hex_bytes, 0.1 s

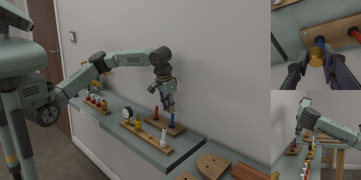R 159 406 800, 24 97 11, -44 1 90, 26. Camera 542, 0 37 93, 100 -1 0

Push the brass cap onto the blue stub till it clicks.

7AA81E8067B0800733FF6
